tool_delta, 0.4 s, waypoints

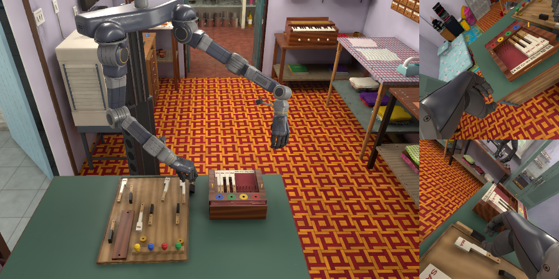R -102 991 1139, 7 100 0, 100 -7 6, 16, tips 15 31 124, 24 62 125, 6 62 125, -10 40 66, -21 39 60. L 292 899 1283, -7 99 12, 3 -12 99, 20, tips 15 -29 124, 21 -64 125, 4 -64 126, -12 -65 122, -28 -67 109. Base. Camera 1890, 0 56 83, 100 0 0

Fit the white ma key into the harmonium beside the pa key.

R488475544500500500499t500500500i501499500m500500500r500500500l500500500 L500500500500500500499t500499500i500500500m500499499r500500500l500500500 B500500500
